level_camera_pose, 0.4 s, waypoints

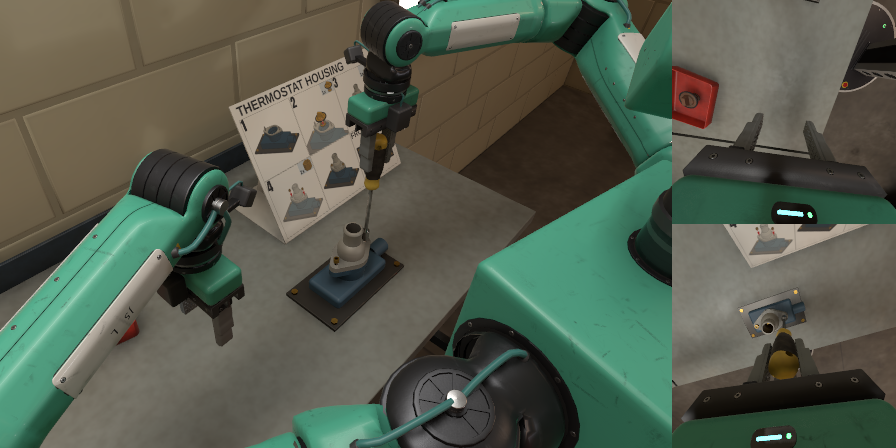R 94 464 675, 0 100 1, 75 0 67, 33. L -134 517 378, 0 100 1, 76 1 -65, 60. Base. Camera 738, 4 67 74, 100 -6 0
R524616419500600501575500567033 L466629345500600501576501435060 B500500500

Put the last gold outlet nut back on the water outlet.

R524616418499600500599501488023
